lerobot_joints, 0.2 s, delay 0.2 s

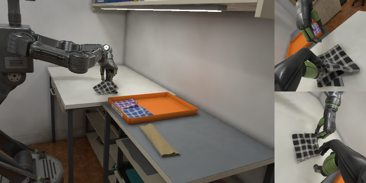R joints 78 41 -81 102 67 -56 20, 528 -91 909, 4 0 -100, 73 68 3, 38, tips 15 20 124, 23 73 125, 6 73 125, -10 40 66, -21 39 59. L joints 73 12 -63 49 95 -75 -61, 589 25 879, 0 -1 -100, 0 100 -1, 0, tips 15 -37 125, 22 -50 125, 4 -48 126, -10 -43 56, -22 -42 51. Torso joints 385. Base. Camera 68 -1512 1318, 42 86 -30, 91 -42 7
{"right_j1.pos": 77.6, "right_j2.pos": 41.3, "right_j3.pos": -81.0, "right_j4.pos": 101.8, "right_j5.pos": 67.0, "right_j6.pos": -56.4, "right_j7.pos": 20.0, "right_grip.pos": 40, "right_thumb_x.pos": 15.4, "right_thumb_y.pos": 20.3, "right_thumb_z.pos": 124.2, "right_index_x.pos": 23.4, "right_index_y.pos": 73.4, "right_index_z.pos": 125.4, "right_middle_x.pos": 6.2, "right_middle_y.pos": 73.5, "right_middle_z.pos": 125.5, "right_ring_x.pos": -9.9, "right_ring_y.pos": 40.2, "right_ring_z.pos": 65.9, "right_little_x.pos": -21.3, "right_little_y.pos": 38.7, "right_little_z.pos": 59.3, "left_j1.pos": 72.7, "left_j2.pos": 12.4, "left_j3.pos": -63.5, "left_j4.pos": 49.1, "left_j5.pos": 94.7, "left_j6.pos": -75.5, "left_j7.pos": -61.2, "left_grip.pos": 0, "left_thumb_x.pos": 15.0, "left_thumb_y.pos": -36.5, "left_thumb_z.pos": 125.3, "left_index_x.pos": 22.3, "left_index_y.pos": -49.7, "left_index_z.pos": 125.5, "left_middle_x.pos": 4.2, "left_middle_y.pos": -48.3, "left_middle_z.pos": 125.7, "left_ring_x.pos": -10.5, "left_ring_y.pos": -43.1, "left_ring_z.pos": 55.8, "left_little_x.pos": -22.0, "left_little_y.pos": -41.8, "left_little_z.pos": 51.0, "t1.pos": 385.1, "forward.pos": 0.0, "left.pos": 0.0, "turn_left.pos": 0.0}

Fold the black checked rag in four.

{"right_j1.pos": 76.9, "right_j2.pos": 36.4, "right_j3.pos": -82.5, "right_j4.pos": 96.8, "right_j5.pos": 55.7, "right_j6.pos": -60.7, "right_j7.pos": 38.6, "right_grip.pos": 40, "right_thumb_x.pos": 15.3, "right_thumb_y.pos": 19.6, "right_thumb_z.pos": 124.0, "right_index_x.pos": 23.4, "right_index_y.pos": 73.4, "right_index_z.pos": 125.3, "right_middle_x.pos": 6.2, "right_middle_y.pos": 73.6, "right_middle_z.pos": 125.5, "right_ring_x.pos": -10.0, "right_ring_y.pos": 40.6, "right_ring_z.pos": 65.8, "right_little_x.pos": -21.1, "right_little_y.pos": 38.7, "right_little_z.pos": 59.3, "left_j1.pos": 71.8, "left_j2.pos": 13.1, "left_j3.pos": -63.4, "left_j4.pos": 49.1, "left_j5.pos": 94.7, "left_j6.pos": -75.2, "left_j7.pos": -62.2, "left_grip.pos": 0, "left_thumb_x.pos": 17.6, "left_thumb_y.pos": -61.5, "left_thumb_z.pos": 115.6, "left_index_x.pos": 19.8, "left_index_y.pos": -37.3, "left_index_z.pos": 120.1, "left_middle_x.pos": 4.5, "left_middle_y.pos": -37.6, "left_middle_z.pos": 119.1, "left_ring_x.pos": -10.3, "left_ring_y.pos": -42.8, "left_ring_z.pos": 55.8, "left_little_x.pos": -21.3, "left_little_y.pos": -40.9, "left_little_z.pos": 51.7, "t1.pos": 385.9, "forward.pos": -0.1, "left.pos": -0.1, "turn_left.pos": 0.0}
